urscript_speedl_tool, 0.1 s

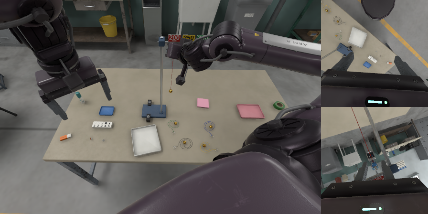R 54 342 546, -25 47 85, -95 -30 -12, 36. L -199 321 258, 0 100 0, -84 0 -55, 110. Camera 818, 0 79 61, 100 0 0

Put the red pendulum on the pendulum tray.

speedl(in_tool([0.002, -0.003, 0.001, 0.00, 0.00, 0.00]), a=5) # right
rq_move(254) # right
speedl(in_tool([0.000, 0.000, 0.000, 0.00, 0.00, 0.00]), a=5) # left
rq_move(0) # left
